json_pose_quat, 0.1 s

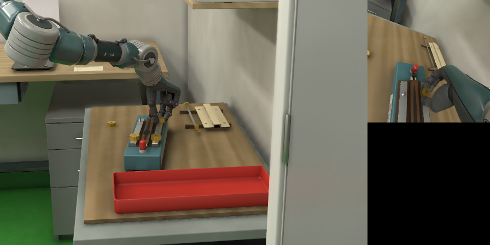R 528 -155 81, 1 -1 -100, 64 77 0, 17, tips 15 29 124, 23 62 126, 6 60 125, -10 42 56, -22 41 51. Base. Camera 414 -1785 623, 10 94 -32, 99 -11 0
{"arm": {"position": [0.528, -0.155, 0.081], "rotation": [0.007, 0.338, 0.941, -0.003], "gripper": 0.017, "thumb": [0.015, 0.029, 0.124], "index": [0.023, 0.062, 0.126], "middle": [0.006, 0.060, 0.125], "ring": [-0.010, 0.042, 0.056], "little": [-0.022, 0.041, 0.051]}, "base": [0.000, 0.000, 0.000]}

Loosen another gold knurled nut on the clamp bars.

{"arm": {"position": [0.527, -0.154, 0.080], "rotation": [0.003, 0.186, 0.983, 0.000], "gripper": 0.002, "thumb": [0.017, 0.047, 0.119], "index": [0.023, 0.054, 0.123], "middle": [0.005, 0.054, 0.123], "ring": [-0.011, 0.043, 0.056], "little": [-0.021, 0.041, 0.051]}}
